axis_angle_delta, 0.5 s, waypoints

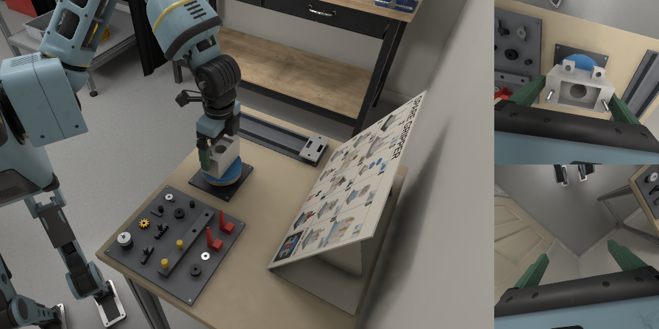R 429 -55 1186, 0 0 -100, 0 100 0, 110. L 238 556 949, -1 -1 -100, -50 86 0, 110. Base. Camera 784 299 1554, -58 35 -74, 50 87 3

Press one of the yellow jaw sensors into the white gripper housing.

right position: 0.0 0.0 0.0
left position: 0.2 -0.2 3.3; rotation: 0.75 -0.66 -0.04 0.5
base: 0.0 0.0 0.0
